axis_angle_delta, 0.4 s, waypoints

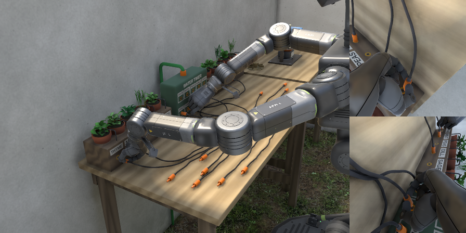R 636 49 830, 64 -7 -77, 0 100 -9, 3, tips 18 34 106, 19 58 108, 7 45 63, -10 43 56, -22 42 51. L 636 523 834, 63 39 -67, 0 86 50, 3, tips 18 -33 106, 19 -58 108, 7 -45 63, -10 -43 56, -22 -42 51. Base. Camera -141 1270 1524, 53 -73 -44, -83 -56 -6

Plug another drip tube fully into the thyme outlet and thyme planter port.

right position: 0.0 0.0 -0.1; rotation: 0.78 -0.48 -0.39 0.1; gripper: 0.0; thumb: 0.1 0.4 -0.2; index: 0.1 -0.5 -0.3; middle: 0.0 0.0 0.0; ring: 0.0 0.0 0.0; little: 0.1 0.0 0.1
left position: 0.0 0.0 0.0; gripper: 0.0; thumb: 0.0 -0.3 -0.2; index: 0.1 0.4 -0.2; middle: 0.0 0.1 0.0; ring: 0.0 0.0 0.0; little: 0.1 0.1 0.1
base: 0.0 0.0 0.0
